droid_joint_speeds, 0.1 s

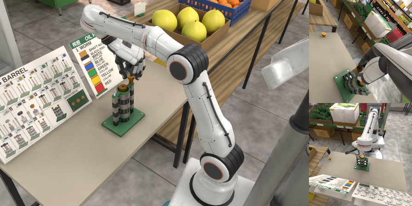R joints 15 26 70 -86 152 77, 526 -223 234, 0 0 -100, -94 -35 0, 17, tips 22 40 176, 22 93 178, 10 64 90, -14 60 80, -31 59 73. Torso joints 406. Base. Camera 74 635 959, 27 -69 -67, -91 -41 6

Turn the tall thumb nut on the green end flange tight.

[-0.18, -0.39, 0.56, 0.46, -1.20, -0.03, 0.85, 0.000, 0.000, 0.000, 0.000, 0.000, 0.000, 0.000, 0.022, -0.020, 0.000, 0.006, -0.025, -0.012, 0.007, -0.016, 0.000, 0.000, 0.000, 0.00]
